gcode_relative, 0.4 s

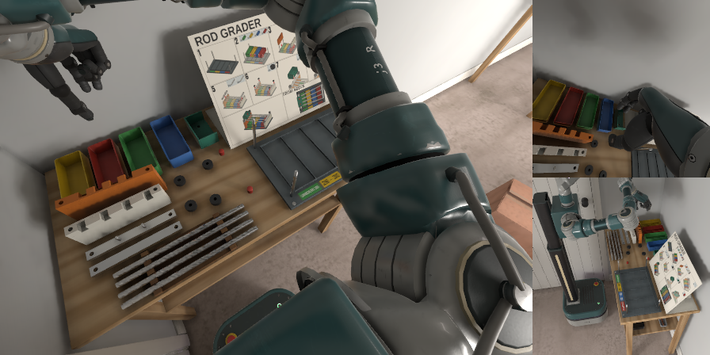R 528 44 305, 5 1 -100, 95 -30 4, 51, tips 15 14 125, 24 79 126, 6 81 125, -10 40 66, -21 39 59. Base. Head -32 59. Camera 111 -38 564, 44 -28 -85, -53 -85 0

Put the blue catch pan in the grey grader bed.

G91 G1 X23.5 Y-20.8 Z-44.0 A0.7 B-2.9 C-15.2 S21.0
M100 (thumb) 0.0 12.5 -0.1
M100 (index) 0.0 -9.8 0.0
M100 (middle) 0.0 -15.1 0.1
